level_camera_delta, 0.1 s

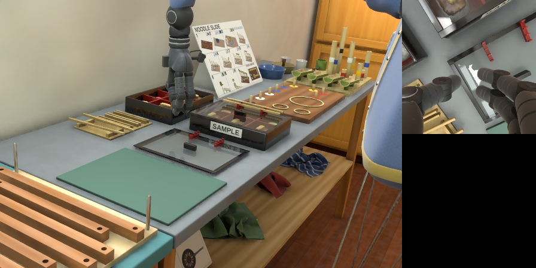R -35 420 1352, 4 100 1, 42 -1 -91, 22, tips 0 -23 176, 15 22 178, -15 22 178. Camera 520, 3 35 94, 100 -8 0

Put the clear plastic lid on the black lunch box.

R514501463500537501501t500500500i500500500m500500499
